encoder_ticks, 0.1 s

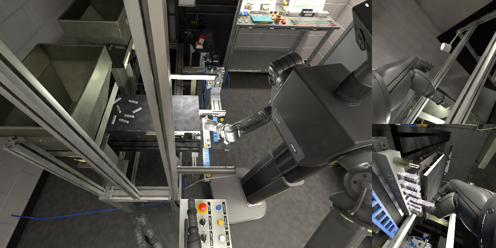R joints -32 7 -14 113 -66 -70 23, 277 -315 935, -14 -81 -57, 99 -17 0, 2, tips 14 28 104, 14 47 106, 6 38 54, -8 36 48, -18 35 44. L joints 30 35 0 109 103 -34 32, 548 194 1456, 15 -98 13, -88 -19 -43, 81, tips 13 10 103, 18 -89 104, 3 -89 105, -11 -90 102, -24 -88 86. Torso joints 937. Base. Camera 533 235 1793, -11 -55 -83, -99 17 2
1684,2128,1891,3335,1298,1246,2314,2,14,28,104,14,47,106,6,38,54,-8,36,48,-18,35,44,2386,2447,2044,3287,3215,1663,2415,81,13,10,103,18,-89,104,3,-89,105,-11,-90,102,-24,-88,86,937,0,0,2048

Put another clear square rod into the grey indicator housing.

1688,2127,1891,3315,1296,1254,2329,0,14,38,101,15,36,102,6,38,54,-8,36,47,-18,35,43,2386,2447,2044,3287,3215,1663,2415,81,13,10,103,18,-89,104,3,-89,105,-11,-90,102,-24,-88,86,937,0,0,2048
